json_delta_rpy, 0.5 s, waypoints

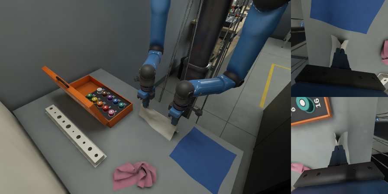R 325 -84 111, 0 0 -100, -100 1 0, 2. L 323 108 112, 0 0 -100, 100 0 0, 2. Base. Camera 772 252 701, -58 -44 -69, -63 77 4

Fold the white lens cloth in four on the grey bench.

{"right": {"position": {"x": -0.3, "y": -0.1, "z": 25.4}, "rotation": {"roll": -0.3, "pitch": 0.4, "yaw": 0.3}, "grip": 0.01}, "left": {"position": {"x": -0.6, "y": 0.3, "z": 25.0}, "rotation": {"roll": 0.0, "pitch": 0.1, "yaw": 0.0}, "grip": 0.04}, "base": {"forward": 0.0, "left": -0.2, "turn_left": 0.0}}
